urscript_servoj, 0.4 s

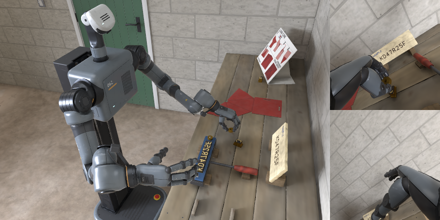R joints 16 18 36 122 75 -77 46, 560 -312 463, 29 94 -16, 95 -27 14, 96, tips 17 -13 122, 29 106 123, 6 107 125, -18 107 121. L joints 7 37 -29 111 -3 -63 58, 591 235 143, 24 -1 -97, -95 -21 -23, 19, tips 17 -29 123, 25 -64 124, 6 -65 124, -14 -42 57. Torso joints 746. Base. Camera 809 -801 1056, -40 69 -60, 89 45 -8
servoj([0.2841, 0.3072, 0.6202, 2.1219, 1.3056, -1.3446, 0.8038]) # right
rq_move(0) # right
set_thumb([0.017, -0.013, 0.122]) # right
set_index([0.029, 0.106, 0.123]) # right
set_middle([0.006, 0.107, 0.125]) # right
set_ring([-0.018, 0.107, 0.121]) # right
servoj([0.1278, 0.6400, -0.5011, 1.9299, -0.0555, -1.0926, 1.0176]) # left
rq_move(204) # left
set_thumb([0.017, -0.029, 0.123]) # left
set_index([0.025, -0.064, 0.124]) # left
set_middle([0.006, -0.065, 0.124]) # left
set_ring([-0.014, -0.042, 0.057]) # left
set_torso([0.746])
set_base([0.000, 0.000, 0.0000])

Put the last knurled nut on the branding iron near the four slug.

servoj([0.2847, 0.3077, 0.6208, 2.1224, 1.3061, -1.3452, 0.8052]) # right
servoj([0.2124, 0.4958, -0.6483, 1.9476, -0.1268, -1.2493, 1.0579]) # left
rq_move(244) # left
set_thumb([0.018, -0.039, 0.120]) # left
set_index([0.024, -0.058, 0.122]) # left
set_middle([0.006, -0.058, 0.122]) # left
set_ring([-0.013, -0.042, 0.057]) # left
